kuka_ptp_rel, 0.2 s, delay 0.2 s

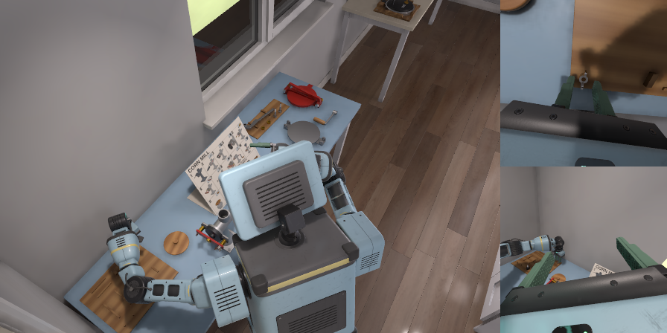R joints 98 16 -29 131 -120 75 10, 390 21 553, 46 89 -7, 82 -39 41, 110. L joints 62 58 -30 70 -118 94 -152, 498 571 48, 0 1 -100, -51 86 1, 32. Torso joints 442. Base. Camera -353 282 1561, 57 -20 -80, -34 -94 -1

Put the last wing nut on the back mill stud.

L: PTP_REL {A1 -0.42, A2 -0.21, A3 -0.17, A4 -0.35, A5 -0.08, A6 -0.74, A7 -0.10}
